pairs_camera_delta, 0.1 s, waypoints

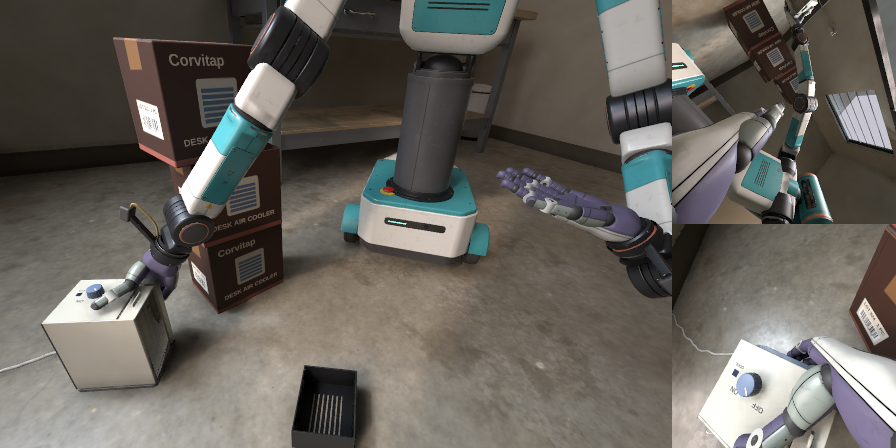R -401 156 588, -51 80 -33, -33 17 93, 93, tips 32 -22 115, 21 109 115, 5 115 117, -13 117 112, -28 105 96. L 338 -89 440, -30 -85 -42, 79 2 -61, 27, tips 56 -104 74, 27 -141 92, 5 -150 97, -17 -142 92, -40 -121 80. Camera 575, 5 -87 -49

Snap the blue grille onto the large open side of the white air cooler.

R: position x=-1 y=-9 z=-2 rotation rx=-0.4 ry=+1.1 rz=+1.0 thumb thumb_x=-9 thumb_y=+0 thumb_z=+1 index index_x=+0 index_y=+3 index_z=-1 middle middle_x=-1 middle_y=+0 middle_z=+0 ring ring_x=+0 ring_y=-2 ring_z=+0 little little_x=+0 little_y=+4 little_z=-3 | L: position x=+0 y=+0 z=+0 rotation rx=+0.1 ry=+0.0 rz=+0.0 grip=+1 thumb thumb_x=+0 thumb_y=+0 thumb_z=+0 index index_x=+0 index_y=+0 index_z=+0 middle middle_x=+0 middle_y=+1 middle_z=+1 ring ring_x=+0 ring_y=+0 ring_z=+0 little little_x=+0 little_y=+1 little_z=+0
